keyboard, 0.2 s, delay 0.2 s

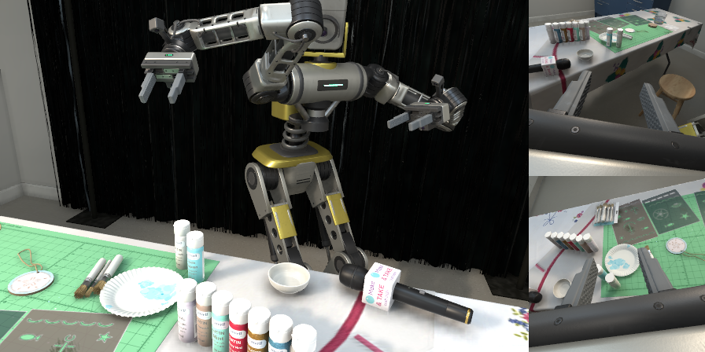R -217 129 835, -11 54 -83, -99 3 16, 52. L 376 218 1048, -83 25 -51, -49 12 86, 63. Camera 481, 1 34 94, 100 -3 0

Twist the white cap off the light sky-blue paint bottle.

R> d20 f41 s28 i11 l1 L> a32 f16 s37 q2 j1
